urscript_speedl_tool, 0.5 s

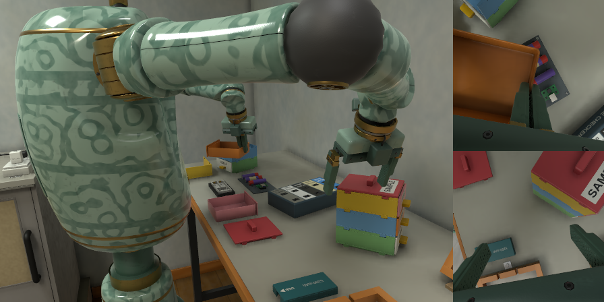R 244 254 656, -7 94 34, 97 -1 23, 110. L 44 312 1208, 14 95 29, 91 -1 -42, 2. Base. Camera 454, -1 25 97, 100 6 0

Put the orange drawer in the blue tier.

speedl(in_tool([0.000, 0.000, 0.000, 0.00, 0.00, 0.00]), a=5) # right
rq_move(0) # right
speedl(in_tool([0.115, -0.063, 0.027, 0.22, 0.00, -0.64]), a=5) # left
rq_move(255) # left
set_base([0.000, 0.000, 0.000])
